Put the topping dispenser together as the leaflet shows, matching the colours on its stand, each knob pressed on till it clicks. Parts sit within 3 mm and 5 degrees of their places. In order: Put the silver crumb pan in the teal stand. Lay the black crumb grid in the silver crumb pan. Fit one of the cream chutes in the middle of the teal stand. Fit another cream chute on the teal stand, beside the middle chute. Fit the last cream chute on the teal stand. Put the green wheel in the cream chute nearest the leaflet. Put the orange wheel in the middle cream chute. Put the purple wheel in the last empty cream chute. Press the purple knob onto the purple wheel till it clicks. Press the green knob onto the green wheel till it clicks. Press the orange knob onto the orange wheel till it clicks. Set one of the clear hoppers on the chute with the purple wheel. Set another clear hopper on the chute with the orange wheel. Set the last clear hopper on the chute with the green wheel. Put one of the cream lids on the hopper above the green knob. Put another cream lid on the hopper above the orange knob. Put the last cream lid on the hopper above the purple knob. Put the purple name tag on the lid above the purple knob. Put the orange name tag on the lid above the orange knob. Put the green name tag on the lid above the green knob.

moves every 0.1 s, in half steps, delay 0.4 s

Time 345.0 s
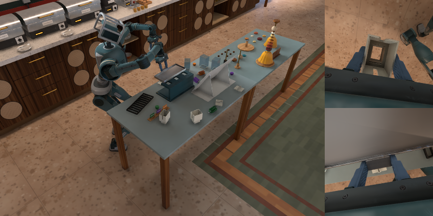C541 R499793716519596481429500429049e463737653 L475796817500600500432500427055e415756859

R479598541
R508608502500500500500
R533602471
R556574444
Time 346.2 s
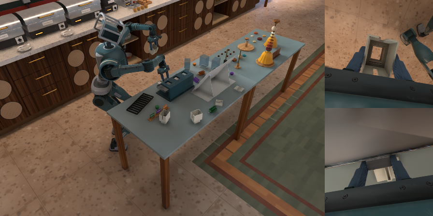C541 R505828723519596481429500430049e470753666 L475796817500600500432500427055e415756859

hold
hold
hold
R500504496498500502500
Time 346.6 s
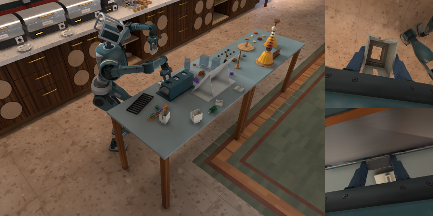C541 R509829719519596480429500430049e470755663 L475796817500600500432500427055e415756859

R504510492496500504500
R506514490494500504500
R506514490
R508512490
R510506492498500500500
R510502496
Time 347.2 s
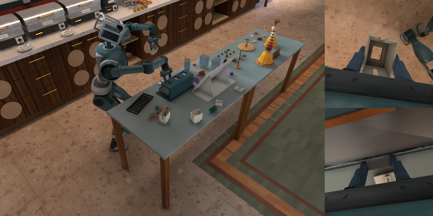C541 R509830718517596479429498430049e470756663 L475796817500600500432500427055e415756859

R508500500
R504504500502500498500
R502506498502500496500
R502504498502500496500
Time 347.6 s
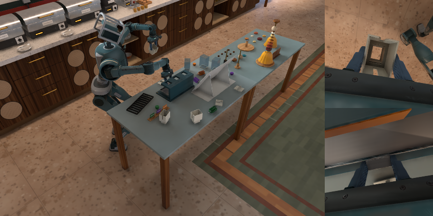C541 R511833716516596478429496430049e470757663 L475796817500600500432500427055e415756859

R500502498
R500502500500500498500
hold
R500500500
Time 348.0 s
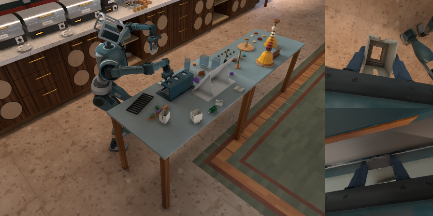C541 R512834716517596480429498430049e470758662 L475796817500600500432500427055e415756859

hold
R500502500500500500516
hold
hold
hold
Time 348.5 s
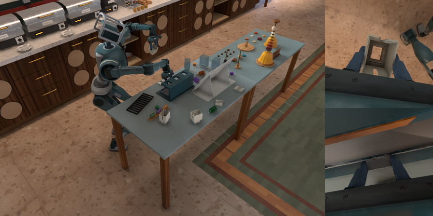C541 R512834715519596480428499430049e470758662 L475796817500600500432500427055e415756859

R498496500
R494476504e498480502
R492450510
R489420516502498504500
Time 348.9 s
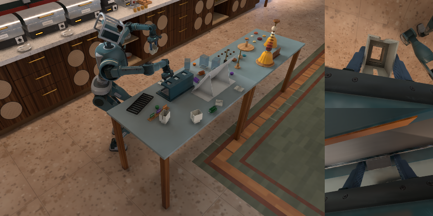C541 R512835715518596480428499430065e470758662 L475796817500600500432500427055e415756859

R485398516504496508500
R484384509506496512500
R484386495508496514500
R473408461511496516500
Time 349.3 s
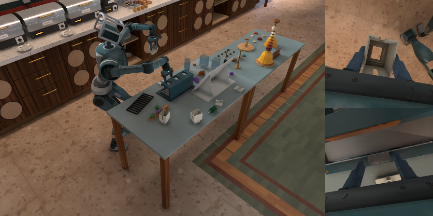C541 R511827717518596480429499430065e470754662 L475796817500600500432500427055e415756859

R458436425513494518500
R445466402513492522500
R439488392515492524500
R436498390515492524500
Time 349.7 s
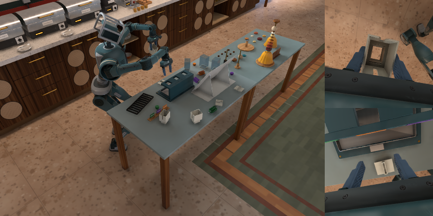C541 R507803717510598486431497427065e467744659 L475796817500600500432500427055e415756859

R434502388517492523500
R434504388517492523500e425526398
R434504386517492523500
R434502388517492523500
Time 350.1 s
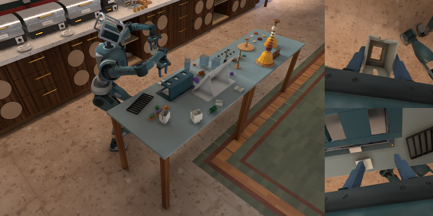C541 R495796696496600497436495423065e459743637 L475796817500600500432500427055e414756859

R434504388517492523500
R436514390517492521500
R439530396515494520500
R452562423515494520500
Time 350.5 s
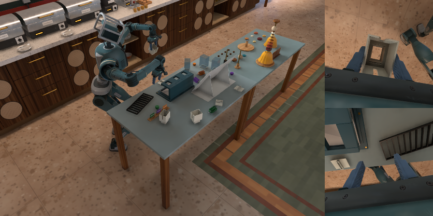C541 R481796672479597509442495419065e443749615 L475796817500600500432500427055e414756859

R467592455512494516500
R474608487510496514500
R472608507508496510500
R470588515504498506500e496512500
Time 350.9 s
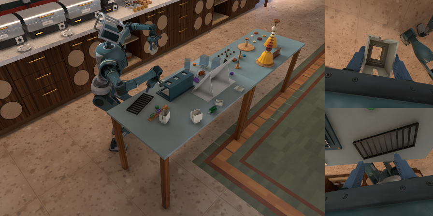C541 R468800650465591520447498415065e425758601 L475796817500600500432500427055e414756859

R474562515502500502500
R486530508
R494510502500500500500
hold
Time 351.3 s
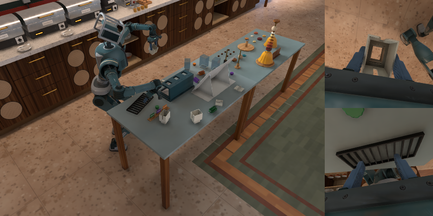C541 R462823648456586526450500413065e420765599 L475796817500600500432500427055e415756859

hold
R492516506
R482534515
R478540515
R482534511
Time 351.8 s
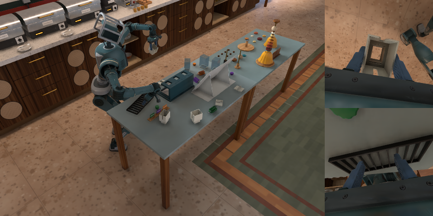C541 R459828649455586526450500413065e419766599 L475796817500600500432500427055e415756859

R490520506
hold
hold
hold
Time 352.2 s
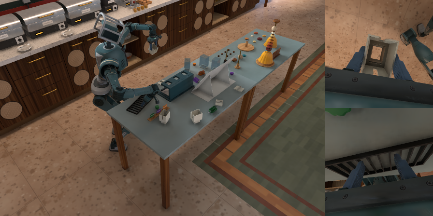C541 R456834651455586526450500413065e419767599 L475796817500600500432500427055e415756859

R500500500500500500482
hold
hold
hold
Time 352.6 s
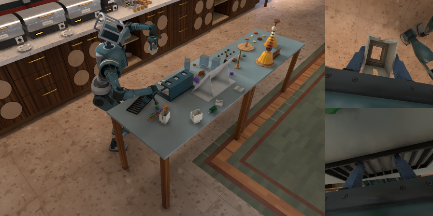C541 R455837652455586526450500414065e419768598 L475796817500600500432500427055e415756859

R500492500
R500476500500500500493
R500464500500500500504
R500462500
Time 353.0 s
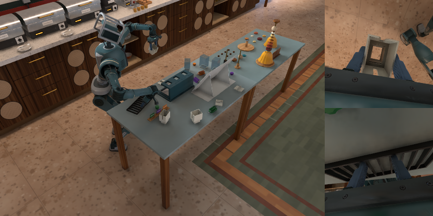C541 R455837652455586526450500414053e419768598 L475796817500600500432500427055e415756859

R500472500
R500486500
hold
hold
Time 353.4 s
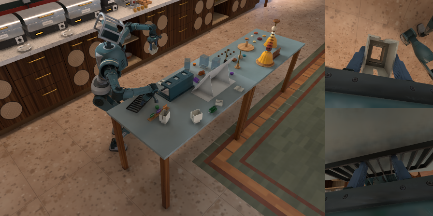C541 R455831652455586526450500414053e418767598 L475796817500600500432500427055e415756859

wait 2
R500472500500494496500
R502440502502488492500
R504412506506478488500
R506400512507466482500
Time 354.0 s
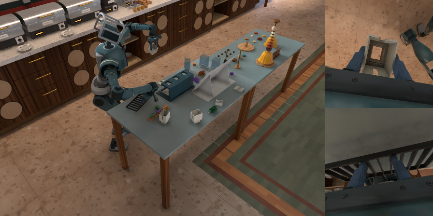C541 R455829652455586526450500413053e417766598 L475796817500600500432500427055e415756859

R511398520507458478500
R513404530507454478500e526466511
R519418541507448476500
R524432555505444476500
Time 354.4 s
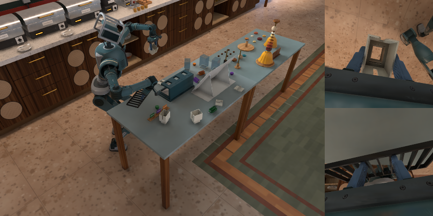C541 R456814653459588523462506408053e416765598 L475796817500600500432500427055e415756859

R528454567503444476500
R532474575501442476500
R532490577499440478500
R532498577499440480500
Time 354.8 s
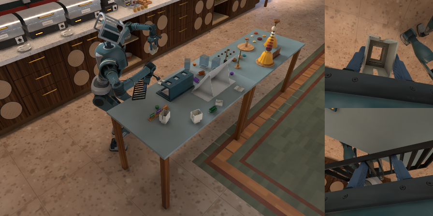C541 R459795660469594514499514401053e421758600 L475796817500600500432500427055e415756859

R532500577497438482500
R532500577493438482500e564472568
R530500577491438484500e560474572
R532500575489436484500e556478576
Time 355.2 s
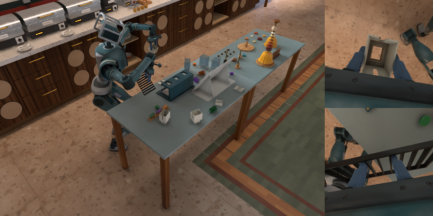C541 R465790676482598503545511411053e436751609 L475796817500600500432500427055e415756859

R532500575488436486500e551480578
R530498575486438488500e545478587
R530498577482438491500e533464591
R532500577480438493500e527466595
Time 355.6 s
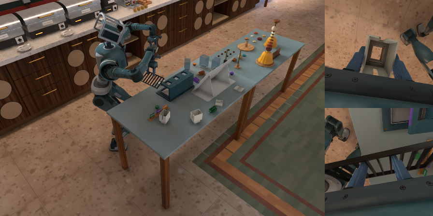C541 R472790693496600492581499442053e450746623 L475796817500600500432500427055e415756859

R533506579480440495500e525482597
R533516579478442495500
R530534571476444497500
R526554561476446499500
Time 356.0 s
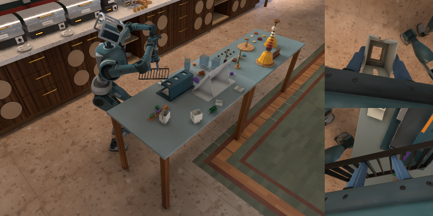C541 R479790710510598481598487487053e460740642 L475796817500600500432500427055e415756859

R519578537474448499500
R518594511474452501500
R532598487476458501500
R551588470478464501500
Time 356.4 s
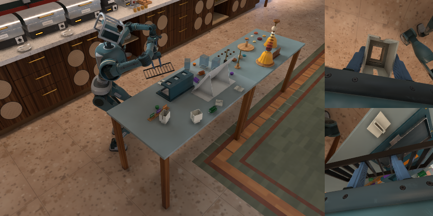C541 R486796726523593472594487532053e465739664 L475796817500600500432500427055e415756859

R569564458486476502500
R578538449492490502500
R578524445
R568518448
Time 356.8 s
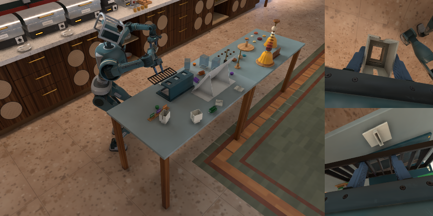C541 R492815727534587465577496564053e468747674 L475796817500600500432500427055e415756859

R557514454
R543510465500500498500
R523504481
R508500494
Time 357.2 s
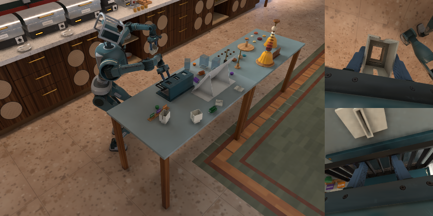C541 R508824717535586463572500570053e470753669 L475796817500600500432500427055e415756859

hold
hold
hold
hold
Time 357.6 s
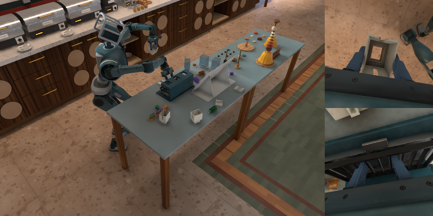C541 R516826711536586463572500570053e470754664 L475796817500600500432500427055e415757859

hold
R498500502
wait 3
R508504492
R517508483500500502500
R516514486
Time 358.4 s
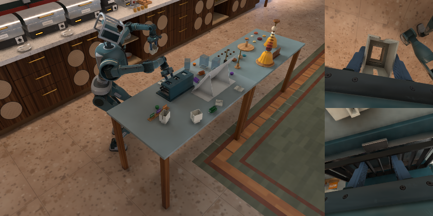C541 R516826711536586463572500570053e470754665 L475796817500600500432500427055e415757859

R508516492
R502518498
R500520500
R500520500
R500516500
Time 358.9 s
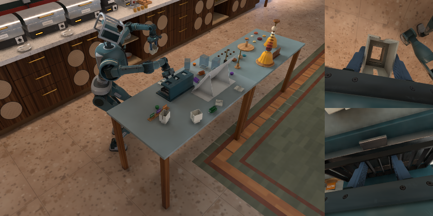C541 R518828709535586463572500570053e470756664 L475796817500600500432500427055e415756859

R500510500
hold
hold
hold
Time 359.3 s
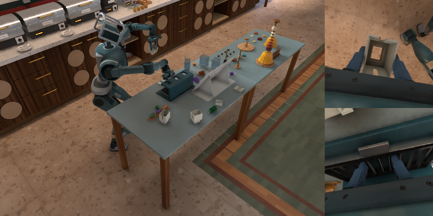C541 R519832708535586463572500570053e470758664 L475796817500600500432500427055e415757859

R500500500498500500515
hold
R500500500
hold
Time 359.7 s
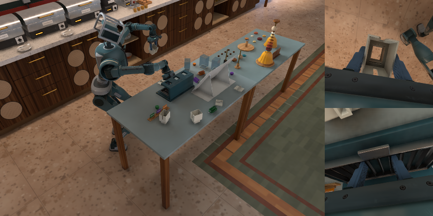C541 R519833708536586464572500570053e470759664 L475796817500600500432500427055e415756859

hold
hold
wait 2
R494490504 L506496486
R486470512 L517492461498500498500
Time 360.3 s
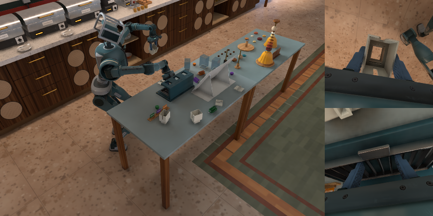C541 R519833708536586463572500570068e470759664 L475796817500600500432500427055e415757859

R481442521504500504500 L530486433
R475414529506498506500 L539482409496500496500
R477400523508498510500 L547480394494502494500e573472456
R480398513510500512500 L548478388492502492500e572468448
R480412487512500514500 L548478388490500490500e568470442
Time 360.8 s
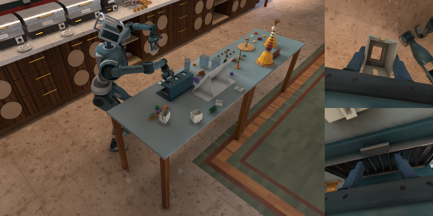C541 R517829710536586463572500570068e470757664 L477795812501600499432500427055e417755858

R466434451512498514500 L550478388490500490500
R453456421514498516500 L550478388490502488500
R447470408517498517500 L548480386490502488500
R443482400517498519500 L548480388490502488500
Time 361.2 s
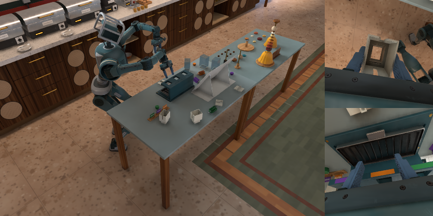C541 R512808714530591470571500570068e468747662 L488791789505600495431500427055e433749848

R439488398517498519500 L550480388488502488500e548484424
R439492398517498519500 L550480388488502488500e542484421
R439494398517498517500 L551482390490502488500e539492417
R441498398514500516500 L550484388490500488500e535494411
